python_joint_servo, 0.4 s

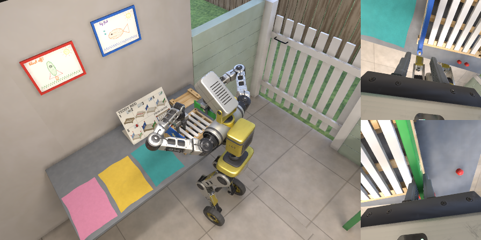R joints 104 58 -112 132 89 -78 80, 321 -202 138, -1 0 -100, -12 -99 0, 11. L joints 119 45 -96 129 115 -88 76, 301 133 272, 0 0 -100, -12 -99 0, 45. Torso joints 401. Base. Camera -465 923 1606, 46 -48 -75, -77 -63 -7
right.servo_j([1.817, 1.010, -1.958, 2.307, 1.554, -1.355, 1.394])
right.gripper.move(0.011)
left.servo_j([2.071, 0.779, -1.679, 2.257, 2.001, -1.540, 1.332])
left.gripper.move(0.045)
torso.move(0.401)
base.move(0.000, 0.000, 0.000)

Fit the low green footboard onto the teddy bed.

right.servo_j([1.789, 1.005, -1.971, 2.299, 1.519, -1.335, 1.397])
right.gripper.move(0.000)
